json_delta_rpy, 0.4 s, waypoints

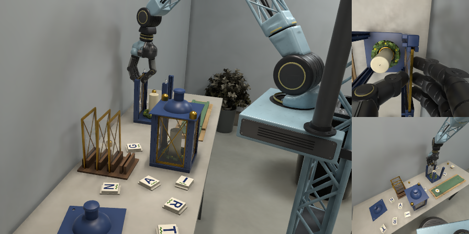R 758 -72 195, 10 4 -99, 94 31 10, 2, tips 0 -15 176, 30 10 178, 0 10 178, -30 10 178. Camera -131 1209 651, 44 -81 -38, -87 -50 7

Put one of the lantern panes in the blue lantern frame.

{"arm": {"position": {"x": 0.1, "y": 0.1, "z": -0.1}, "grip": 0.12, "thumb": {"thumb_x": 0.0, "thumb_y": -8.5, "thumb_z": -0.4}, "index": {"index_x": 0.0, "index_y": 8.4, "index_z": 0.1}, "middle": {"middle_x": 0.0, "middle_y": 8.3, "middle_z": 0.1}, "ring": {"ring_x": 0.0, "ring_y": 8.2, "ring_z": -0.2}}}
